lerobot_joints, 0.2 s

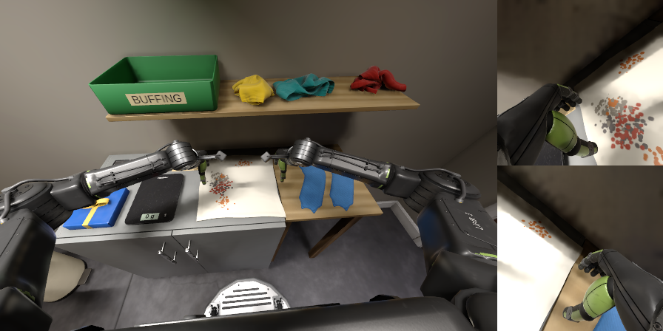R joints 64 45 -78 105 38 -70 65, 530 -169 860, 0 1 -100, 100 1 0, 75, tips 15 2 125, 21 91 125, 4 93 125, -12 92 122, -27 95 107. L joints 69 39 -83 104 38 -74 70, 535 133 871, 0 0 -100, -100 0 0, 76, tips 15 -1 125, 21 -92 125, 4 -94 125, -12 -91 122, -27 -95 107. Torso joints 414. Base. Camera 102 -6 1381, 66 -5 -75, -8 -100 0
{"right_j1.pos": 64.3, "right_j2.pos": 44.7, "right_j3.pos": -78.2, "right_j4.pos": 105.5, "right_j5.pos": 37.9, "right_j6.pos": -70.0, "right_j7.pos": 65.1, "right_grip.pos": 78, "right_thumb_x.pos": 15.2, "right_thumb_y.pos": 2.2, "right_thumb_z.pos": 124.8, "right_index_x.pos": 20.9, "right_index_y.pos": 91.2, "right_index_z.pos": 125.3, "right_middle_x.pos": 4.1, "right_middle_y.pos": 93.3, "right_middle_z.pos": 125.2, "right_ring_x.pos": -12.4, "right_ring_y.pos": 91.5, "right_ring_z.pos": 121.6, "right_little_x.pos": -27.5, "right_little_y.pos": 95.1, "right_little_z.pos": 107.0, "left_j1.pos": 69.2, "left_j2.pos": 38.8, "left_j3.pos": -82.5, "left_j4.pos": 103.9, "left_j5.pos": 38.3, "left_j6.pos": -73.5, "left_j7.pos": 69.9, "left_grip.pos": 79, "left_thumb_x.pos": 15.3, "left_thumb_y.pos": -1.2, "left_thumb_z.pos": 124.6, "left_index_x.pos": 20.9, "left_index_y.pos": -91.5, "left_index_z.pos": 125.4, "left_middle_x.pos": 4.1, "left_middle_y.pos": -93.5, "left_middle_z.pos": 125.0, "left_ring_x.pos": -12.4, "left_ring_y.pos": -91.5, "left_ring_z.pos": 121.5, "left_little_x.pos": -27.5, "left_little_y.pos": -95.1, "left_little_z.pos": 107.0, "t1.pos": 413.6, "forward.pos": 0.0, "left.pos": 0.0, "turn_left.pos": 0.0}

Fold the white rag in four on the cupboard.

{"right_j1.pos": 64.5, "right_j2.pos": 41.2, "right_j3.pos": -78.5, "right_j4.pos": 99.7, "right_j5.pos": 37.7, "right_j6.pos": -68.0, "right_j7.pos": 63.7, "right_grip.pos": 72, "right_thumb_x.pos": 15.2, "right_thumb_y.pos": 4.7, "right_thumb_z.pos": 124.8, "right_index_x.pos": 20.9, "right_index_y.pos": 86.9, "right_index_z.pos": 125.4, "right_middle_x.pos": 4.1, "right_middle_y.pos": 88.3, "right_middle_z.pos": 125.2, "right_ring_x.pos": -12.4, "right_ring_y.pos": 87.1, "right_ring_z.pos": 121.6, "right_little_x.pos": -27.8, "right_little_y.pos": 92.4, "right_little_z.pos": 108.1, "left_j1.pos": 68.9, "left_j2.pos": 36.7, "left_j3.pos": -82.6, "left_j4.pos": 97.8, "left_j5.pos": 38.2, "left_j6.pos": -70.1, "left_j7.pos": 67.6, "left_grip.pos": 72, "left_thumb_x.pos": 15.3, "left_thumb_y.pos": -5.2, "left_thumb_z.pos": 124.6, "left_index_x.pos": 20.9, "left_index_y.pos": -87.6, "left_index_z.pos": 125.4, "left_middle_x.pos": 4.1, "left_middle_y.pos": -88.5, "left_middle_z.pos": 125.1, "left_ring_x.pos": -12.4, "left_ring_y.pos": -87.2, "left_ring_z.pos": 121.6, "left_little_x.pos": -27.8, "left_little_y.pos": -92.4, "left_little_z.pos": 108.1, "t1.pos": 414.0, "forward.pos": 0.0, "left.pos": 0.1, "turn_left.pos": 0.0}
